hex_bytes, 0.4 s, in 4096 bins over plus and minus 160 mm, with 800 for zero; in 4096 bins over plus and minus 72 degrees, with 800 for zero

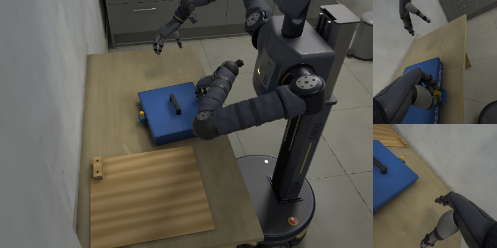R -80 877 1443, 0 100 0, -91 0 -42, 96, tips 15 -12 123, 21 102 125, 4 107 125, -13 107 121, -28 104 102. L 96 966 1196, 0 100 0, 75 0 -66, 12, tips 15 -34 125, 22 -60 125, 3 -62 125, -12 -56 122, -27 -57 109. Base. Camera 1040, 0 69 73, 100 0 0

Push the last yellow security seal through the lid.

8008008008008008000008008008008008008008008008008008008008008008007F179A73E7F680B800C5C8008377FD7F37E87FE80D7FC7FF8007957FF80079F800800800800
